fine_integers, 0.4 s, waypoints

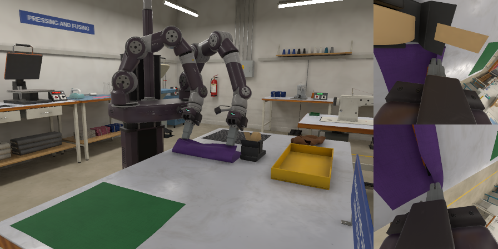R 289 -11 927, 19 -49 -85, 33 -79 52, 2. L 480 73 925, 20 -48 -85, 33 -79 52, 2. Base. Camera 1190 -677 1195, -79 59 -19, 60 80 0
28892,-1114,92691,25487,5032,1326,160,48004,7303,92490,25496,5072,1374,163,0,0,0

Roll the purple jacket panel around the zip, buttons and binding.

28830,-915,92247,25408,5015,1347,0,47888,7592,91843,25332,5058,1518,0,-1,-18,-3
